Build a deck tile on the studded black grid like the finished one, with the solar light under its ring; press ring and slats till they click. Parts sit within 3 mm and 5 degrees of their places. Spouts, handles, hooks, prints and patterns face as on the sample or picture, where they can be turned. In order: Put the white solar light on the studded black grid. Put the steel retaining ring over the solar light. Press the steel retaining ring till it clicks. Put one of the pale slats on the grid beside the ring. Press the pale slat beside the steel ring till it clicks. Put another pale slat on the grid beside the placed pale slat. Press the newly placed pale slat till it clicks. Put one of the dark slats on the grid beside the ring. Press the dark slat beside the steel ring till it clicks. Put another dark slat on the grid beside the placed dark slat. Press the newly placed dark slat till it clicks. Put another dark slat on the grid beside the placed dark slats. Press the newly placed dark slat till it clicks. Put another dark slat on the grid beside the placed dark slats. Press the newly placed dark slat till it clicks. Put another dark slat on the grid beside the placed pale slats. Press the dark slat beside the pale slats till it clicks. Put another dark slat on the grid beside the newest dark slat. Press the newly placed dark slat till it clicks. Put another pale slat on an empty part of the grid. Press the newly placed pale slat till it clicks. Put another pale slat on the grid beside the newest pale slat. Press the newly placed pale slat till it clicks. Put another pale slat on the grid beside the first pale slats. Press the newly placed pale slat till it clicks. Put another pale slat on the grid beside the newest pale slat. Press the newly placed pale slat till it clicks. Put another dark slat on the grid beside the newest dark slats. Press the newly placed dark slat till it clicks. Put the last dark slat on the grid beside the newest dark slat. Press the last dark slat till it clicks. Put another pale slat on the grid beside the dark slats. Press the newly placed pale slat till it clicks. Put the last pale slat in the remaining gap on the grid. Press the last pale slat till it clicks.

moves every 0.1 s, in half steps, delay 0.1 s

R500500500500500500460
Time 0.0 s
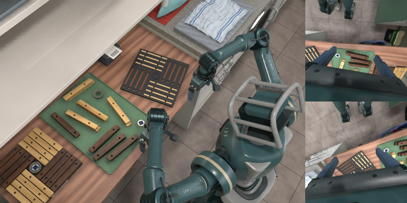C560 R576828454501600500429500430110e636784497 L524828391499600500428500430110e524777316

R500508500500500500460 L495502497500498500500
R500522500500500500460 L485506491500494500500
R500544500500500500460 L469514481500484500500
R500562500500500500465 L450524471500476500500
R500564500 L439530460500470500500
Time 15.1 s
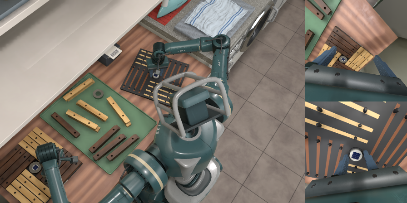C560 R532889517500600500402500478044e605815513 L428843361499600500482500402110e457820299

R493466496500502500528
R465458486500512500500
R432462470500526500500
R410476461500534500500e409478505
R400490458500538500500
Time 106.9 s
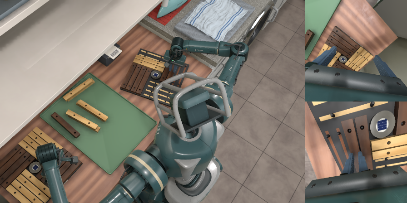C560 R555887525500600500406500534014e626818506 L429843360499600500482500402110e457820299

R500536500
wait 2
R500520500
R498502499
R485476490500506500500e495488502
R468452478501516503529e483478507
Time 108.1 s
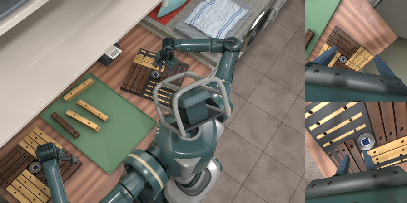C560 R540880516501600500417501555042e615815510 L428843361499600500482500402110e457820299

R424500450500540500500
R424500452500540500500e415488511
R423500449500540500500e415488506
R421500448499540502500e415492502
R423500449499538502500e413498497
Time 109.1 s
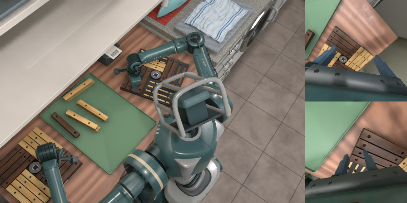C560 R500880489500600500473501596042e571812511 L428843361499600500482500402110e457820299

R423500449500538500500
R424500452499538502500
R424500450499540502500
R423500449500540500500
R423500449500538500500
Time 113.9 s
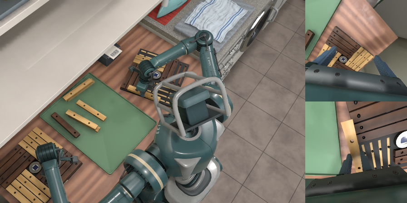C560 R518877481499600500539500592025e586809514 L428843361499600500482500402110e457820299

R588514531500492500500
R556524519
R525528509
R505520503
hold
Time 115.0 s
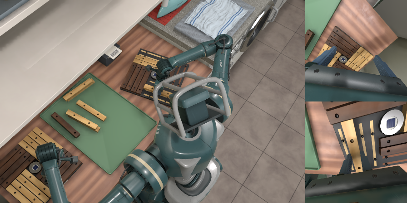C560 R537883487499600500534500594025e607814512 L428843361499600500482500402110e457820299

R500516500
R500516500
R500514500
hold
hold
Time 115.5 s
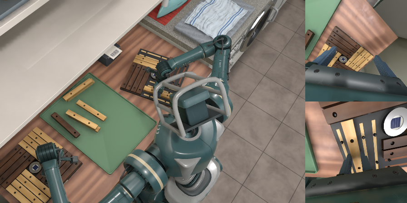C560 R537887487499600500534500594025e606815513 L428843361499600500482500402110e457820299

hold
R500500500501500498510
R500500500501500498508
hold
hold
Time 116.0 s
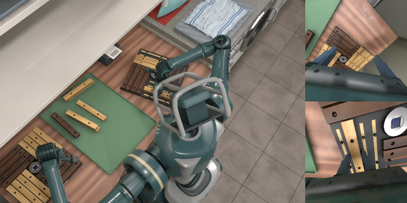C560 R537887487500600500534500594033e605815513 L428843361499600500482500402110e457820299

R500496500
R500490500
R500488500
R500492500
hold
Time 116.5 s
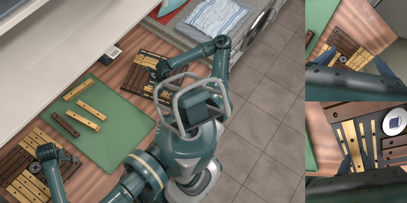C560 R537886487500600500534500594033e606815513 L428843361499600500482500402110e457820299

hold
R500500500500500500480
hold
hold
hold
R500502500
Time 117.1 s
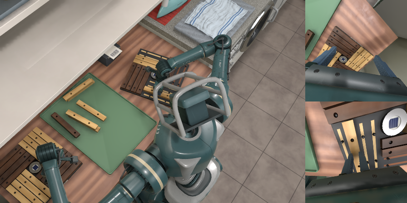C560 R537885487500600500534500594013e606815513 L428843361499600500482500402110e457820299

R500508500
R500514500
R500518500e499502502
R500524500e495504502
R500530500e496504503
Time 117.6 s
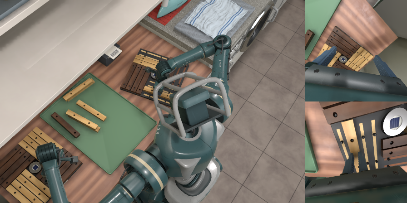C560 R537886487500600501534499594013e606815513 L429843361499600500482500402110e457820299

R502534501
R502536501
hold
hold
R502518501
R497500501498500499503
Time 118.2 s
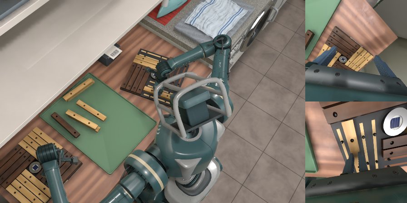C560 R537887487500600501534499594013e605814513 L429844360499600500482500402110e457820299

R479476493500502500503
R452454483501504503526
R421460474501506503500
R401482469500508500500e387480503
R391498466498508499500e376486495
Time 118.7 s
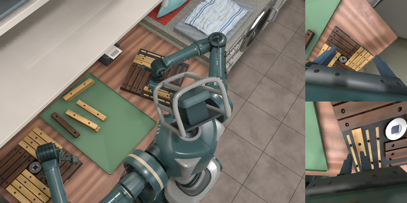C560 R528880484500600500537500593028e596812514 L429843361499600500482500402110e457820299

R389500465500508500500
R392500465500508500500
R390500464501508503500
R389500465499508502500
R389500465499508502500
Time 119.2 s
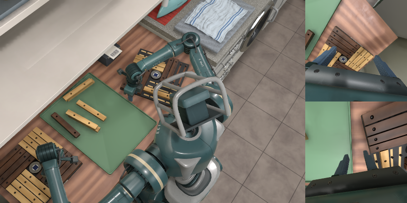C560 R499880475500600500544500590042e564810509 L428843361499600500482500402110e457820299

R389500465500508500500
R391500466502508501500
R391500466501508503500
R391502466501508503500
R394504468500508500500
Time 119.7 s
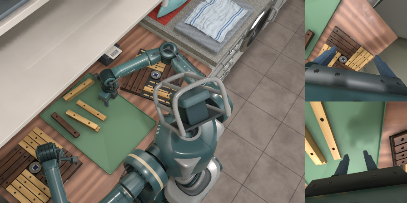C560 R470880466500600500550500586042e539813494 L428843361499600500482500402110e457820299

R402508470500506500500
R433518480501504503500
R465526493
R487520502
hold
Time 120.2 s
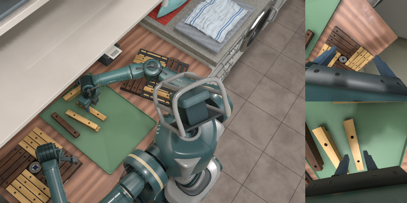C560 R450883459500600500554500584042e523819474 L428843361499600500482500402110e457820299

hold
hold
hold
hold
R500512500
R500522500
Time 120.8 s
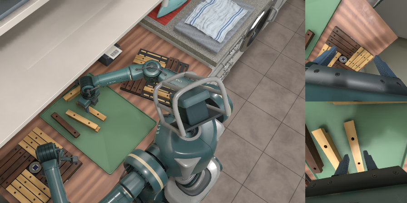C560 R449884459499600500554500584042e522819474 L428843361499600500482500402110e457820299

R500528500
R501524503
R502516501
R500508500
hold
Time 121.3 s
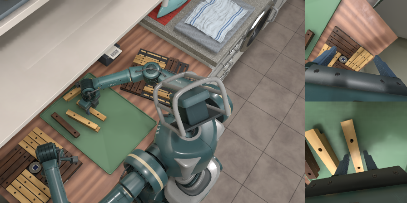C560 R449890459500600500554500584042e522822474 L428843361499600500482500402110e457820299

hold
R500500500500500500460
R500500500500500500460
R500500500500500500461
hold
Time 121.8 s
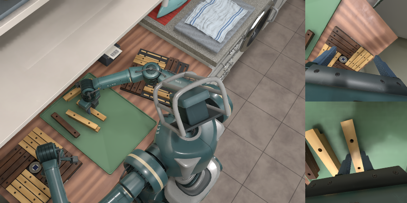C560 R449890459500600500554500584026e522823474 L428843361499600500482500402110e457820299

hold
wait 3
R500484500
R502468501
R514448503
R534442509500498500500
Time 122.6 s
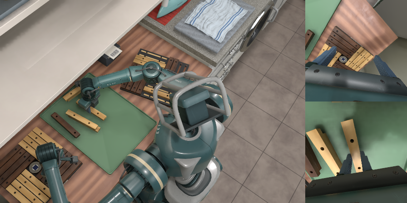C560 R449887459499600500554500584025e523821474 L428843361499600500482500402110e457820299

R564452516500496500500
R591474521499494497500
R608490526499492497500e581474586
R615498527498490499500e586478580
R615502527498490499500e591484572
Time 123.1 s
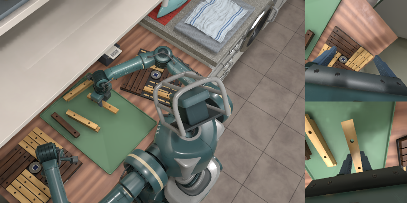C560 R467877464499600500551500586025e536812492 L428843361499600500482500402110e457820299

R615502527499492497500
R615502527501492498500
R615500527501492498500
R615502527499490497500
R614502529499490497500
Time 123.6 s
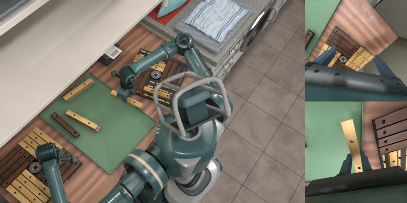C560 R497877471499600500544500590025e562809508 L428843361499600500482500402110e457820299

R614502529500492500500
R614504529500492500500e621500515
R606508527501492498500
R592514522499492497500
R560522514
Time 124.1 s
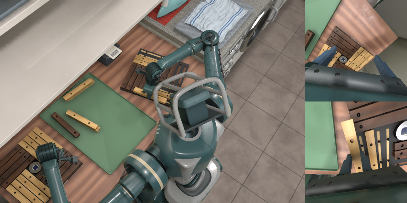C560 R526878478499600500537500593025e592810514 L429843361499600500482500402110e457820299

R526528507
R506520501
hold
hold
hold
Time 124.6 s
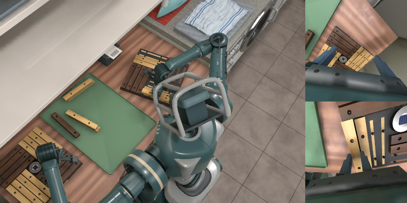C560 R534883480500600500535500594025e601813513 L428843361499600500482500402110e457820299

R499506502500498500500
R500512500
R500514500
R498514499
R498514499
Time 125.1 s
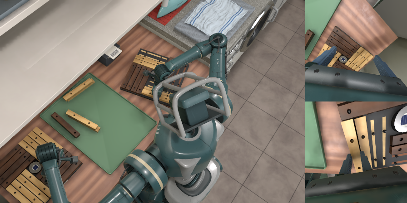C560 R534885480500600500534500594025e600814513 L428843361499600500482500402110e457820299

R500512500
hold
hold
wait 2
R500502500500500500510
R500502500500500500508
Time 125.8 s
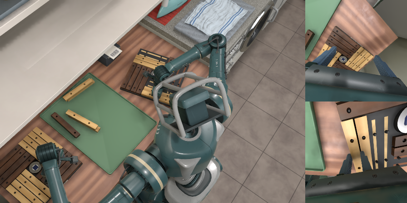C560 R534887480500600500534500594025e600814514 L428843361499600500482500402110e457820299

hold
hold
R501500503
R501494503
R500492500500500500480
hold
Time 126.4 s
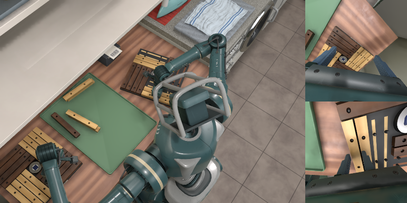C560 R534886480500600500534500594033e600814514 L428843361499600500482500402110e457820299

hold
hold
R500504500
R500510500
R500518500
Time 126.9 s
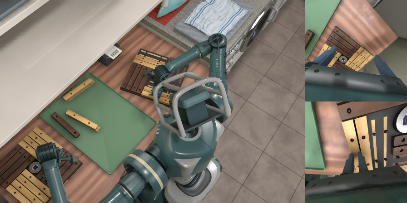C560 R534886480500600500534500594013e600814514 L428843361499600500482500402110e457820299

R499522502
R500528500
R500534500
R500536500
hold
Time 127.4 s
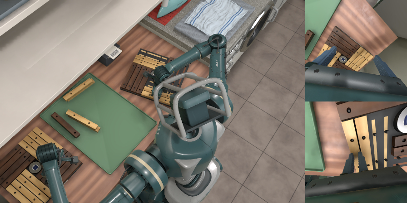C560 R534887480500600500534500594013e600815514 L429843360499600500482500402110e457820299

hold
R500520500
R500500500e498490499
R500470500e504480497
R500438500
R501434498
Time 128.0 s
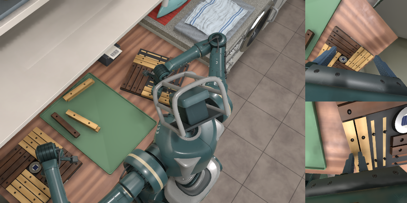C560 R534883480500600500534500594013e599813514 L428843361499600500482500402110e457820299

R500450500
R500474500
hold
hold
hold
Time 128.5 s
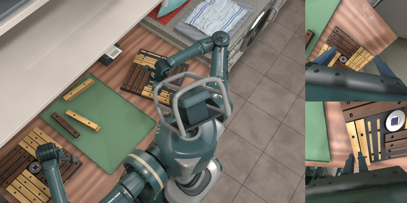C560 R534874480500600500534500594013e602809513 L428843361499600500482500402110e457820299

hold
hold
R500502500
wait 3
L501500503
L501500507 B500501502
L501500512500502500500 B500502505
L499500518500504500500 B500502508
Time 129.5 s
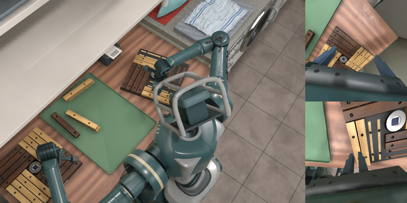C560 R534874480500600500533500594013e601809513 L429843361499600500482500402110e457818298

L501502523500504500500 B500503510
L503500531500504500500 B500504512
L503500536500506500500 B500506514
L502500540500508500500 B500506517
L502500543502508501500 B500507519
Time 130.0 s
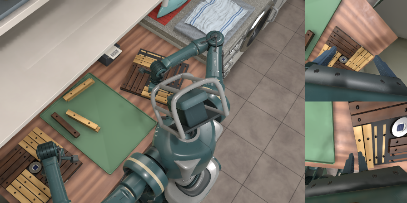C560 R528874477500600500529500596013e595809513 L428843362499600499482499402110e460800295

L503500549503508499500 B500507520
L503500552501508498500 B500508521
L505500555500510500500 B500508522
L505500557502510501500 B500508523
L506500558502510501500 B500508524
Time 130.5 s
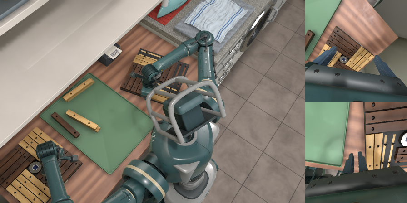C560 R519874471500600500522500598013e583809512 L428843362499600499481499402110e462786295

L505500558500510500500 B500509525
L506500559500510500500 B500509524
L504500556501510498500 B500509523
L505498558503510500500 B500508523
L505500554502510501500 B501508523
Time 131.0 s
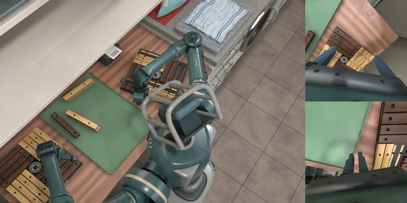C560 R508874464500600500513500599013e569809510 L428843362500600499481499402110e462777296

L504500551500508500500 B501508522
L504500549500508500500 B500507520
L503500544500508500500 B500506518
R500500500 L505500538500506500500 B500506516
L503500534500504500500 B500506514
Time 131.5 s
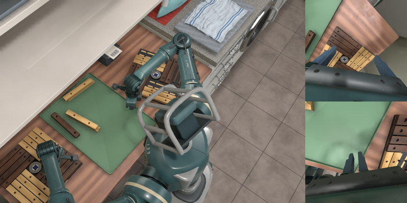C560 R500874457500600500506500600013e556809508 L429843363499600499480499402110e462772298

L501500527501504501500 B500505512
L503500523501504501500 B500503510
L501500518500504500500 B500502507
L501500513 B500501504
hold
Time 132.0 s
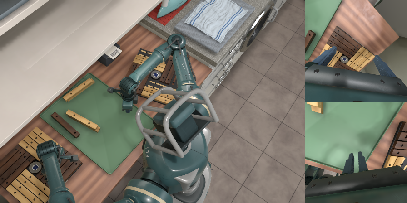C560 R496874453500600500502500600013e550809506 L428843363499600499480499402110e462771298

hold
hold
R486502508500496500500 L500500500
R468502516500490500529
R442504529500480500500
R421506541500472500500
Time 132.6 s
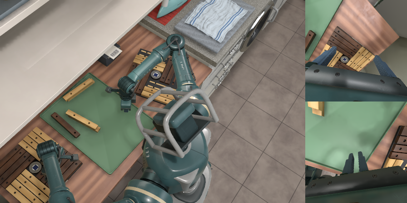C560 R493875455500600500499500600018e548809505 L429843363499600499481499402110e462771298

R409508549500468500500
R404508552501466501500
R404508552501466501500e443500480
R402508553501466501500e439498475
R402508553501466501500
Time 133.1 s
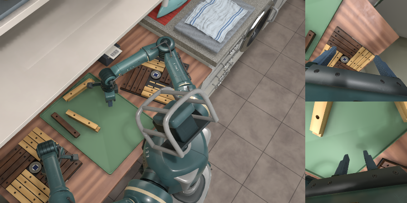C560 R470877467501600500471500596042e536811502 L429843363499600499481499402110e462771298

R404508552500466500500
R401508552501466501500
R402508551500466503500
R406508549501466501500
R415508547501470501500
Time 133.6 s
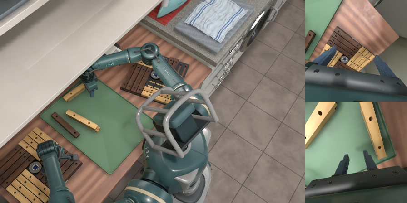C560 R444879480500600500443501582042e518814493 L428843363499600499481499402110e462771298

R434508535501478501500
R458510523501486501500
R480508511501492501500
R493504504
hold
